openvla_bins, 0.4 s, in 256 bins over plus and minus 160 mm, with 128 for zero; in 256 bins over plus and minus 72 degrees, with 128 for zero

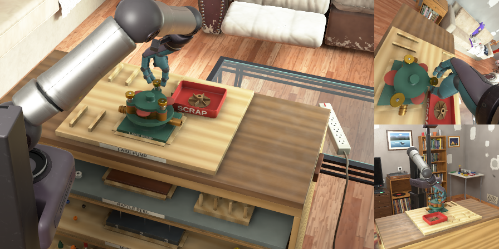R -87 -128 1795, 5 84 55, -77 -32 55, 30, tips 14 25 124, 24 69 126, 7 70 125, -10 40 66, -21 39 60. Camera 1107, 3 -80 -60

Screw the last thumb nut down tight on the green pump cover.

129 129 127 132 55 74 76 129 129 128 128 125 128 128 126 128 128 128 128 128 128 128
